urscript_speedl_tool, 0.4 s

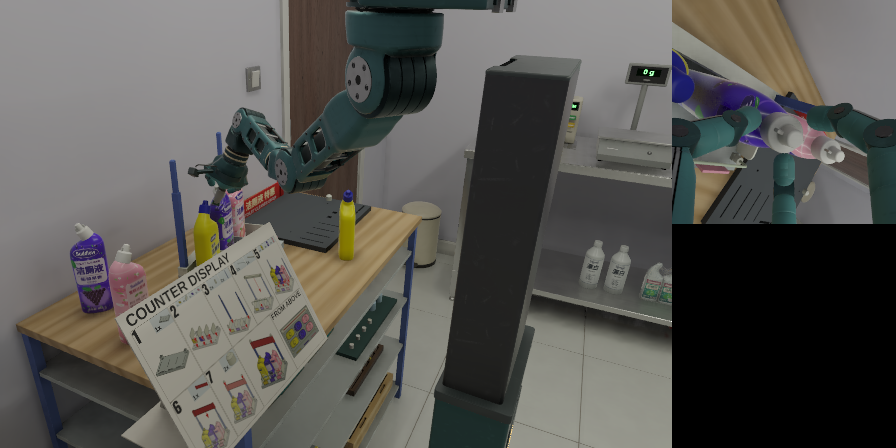R -302 478 1274, -38 70 61, 18 -59 79, 42, tips 0 -29 152, 25 15 153, -25 15 152. Base. Camera 718, 1 41 91, 100 -2 0

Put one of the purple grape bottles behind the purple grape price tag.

speedl(in_tool([-0.001, -0.001, -0.027, 0.00, 0.00, 0.00]), a=5)
rq_move(181)
set_thumb([0.000, 0.000, 0.000])
set_index([0.000, 0.000, 0.000])
set_middle([0.000, 0.000, 0.000])
set_base([0.000, 0.000, 0.000])
